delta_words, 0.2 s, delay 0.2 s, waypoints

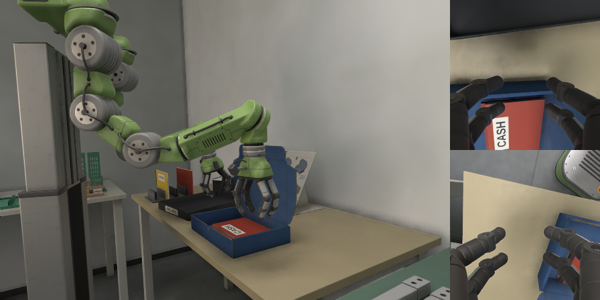R 76 227 794, 1 100 0, -68 0 73, 46, tips 18 -31 147, 18 31 147, -18 31 147, -18 -31 147. L -40 262 1234, 19 98 9, 85 -21 48, 52, tips 18 34 147, 18 -34 147, -18 -34 146, -18 34 146. Base. Camera 388, 0 7 100, 100 4 0

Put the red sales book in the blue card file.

R near 1 tipaway 0 open 1t500500500i500500500m500500500r500500500 L left 11 up 18 away 59 tipleft 1 open 1t500500499i500500500m500500500r500500500 B500501500
